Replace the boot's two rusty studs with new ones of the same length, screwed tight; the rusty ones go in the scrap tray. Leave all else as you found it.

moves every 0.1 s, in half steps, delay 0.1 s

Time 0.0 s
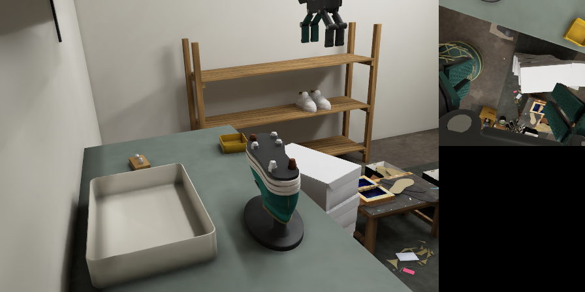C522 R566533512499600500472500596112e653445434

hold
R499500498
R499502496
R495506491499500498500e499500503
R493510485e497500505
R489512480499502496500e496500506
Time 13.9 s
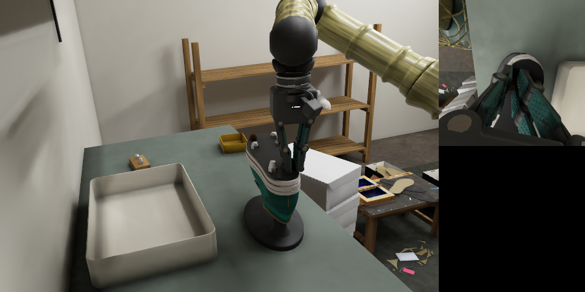C522 R530577421500600500401500489011e561513536

R499498498499394498500e479542507
R499496498499394498500
R499496498500394500500e478542502
R499496498500396500500
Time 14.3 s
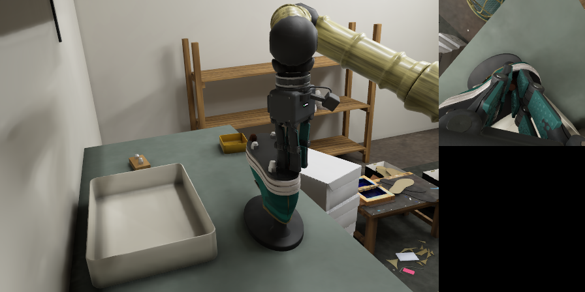C522 R530577421500600500439500421011e557521538

R499496498500404497500e482536500
R499496498500438500500
R499496498500478500500
hold
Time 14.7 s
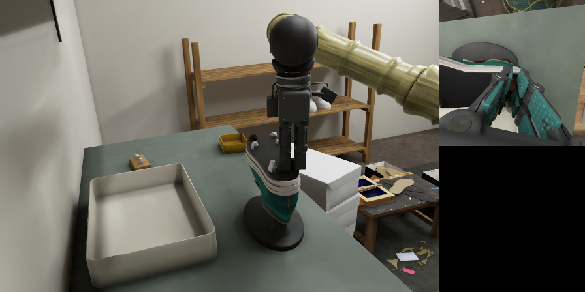C522 R530577421500600500490500400011e553529538

hold
R500500500500500500500
hold
hold
hold
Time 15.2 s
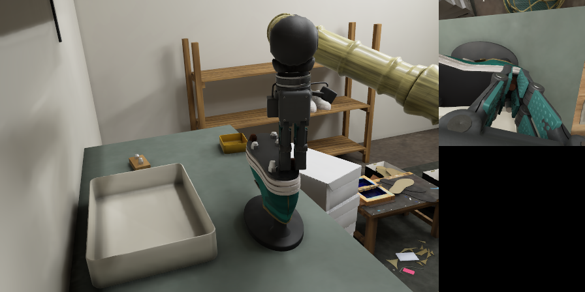C522 R530577421500600500491499400011e553529538

R500500500500500500500
hold
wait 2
R500500500500502500511
hold
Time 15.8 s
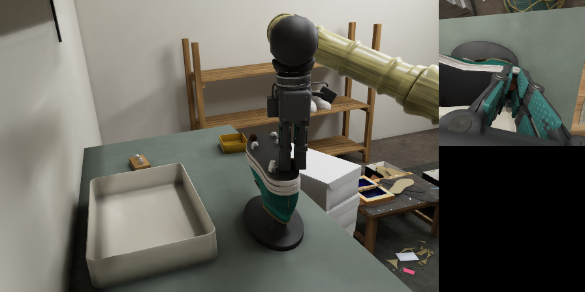C522 R530577421500600499492499400011e553529538

hold
hold
R500494497500504500500
R500476497502518499500
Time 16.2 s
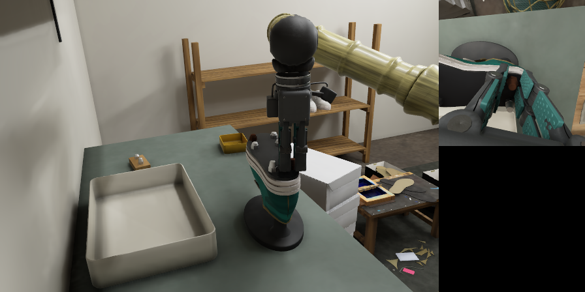C522 R530577421500600499491499400022e553529538

R502464499502538499500
R502474499500568500500e516464497
R502492499501594502500e517466499
R499500498501604502500e520460496
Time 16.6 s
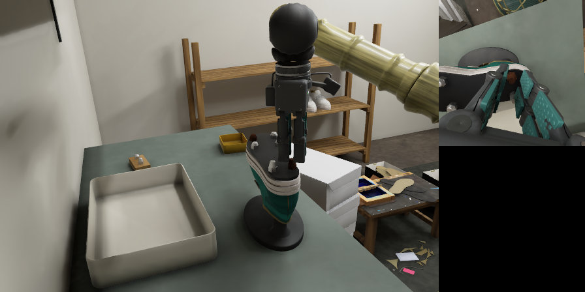C522 R530571420500600500463500407022e556523538

R499500498500606500500
R502498499500606500500e523458497
R502498499501606502500
R500500500501606502500e523458494
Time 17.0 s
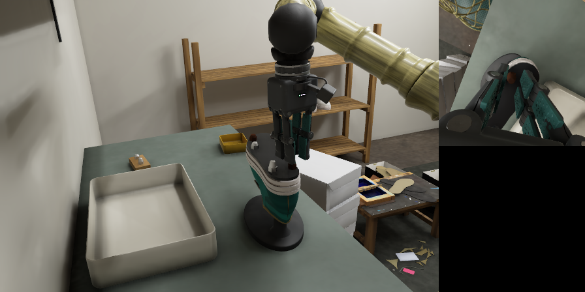C522 R530571420500600500407500462022e560514537

R500498500500608500500
R500500500498610501500e528456490
R500498500501610502500e527454488
R502498499501610502500
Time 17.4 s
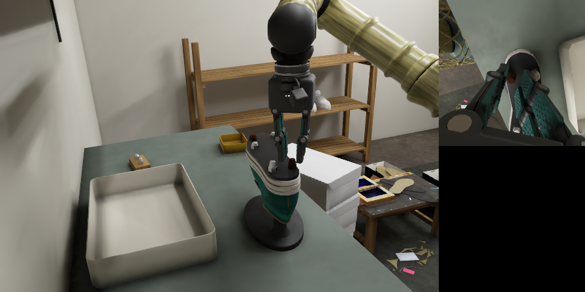C522 R530571421500600500409500541022e566504535

R500498497501612502500e532450482
R502500499500610500500
R500500500500610500500e533450480
R500498500501612502500e535448476
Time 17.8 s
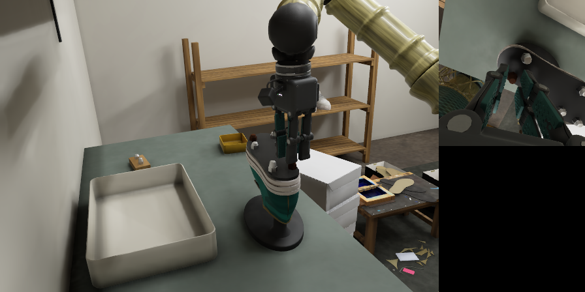C522 R530571420500600500469500595022e573493530

R500498497501614502500
R500500497501616502500e543440464
R500498500501616502500e545442463
R500502500501606502500
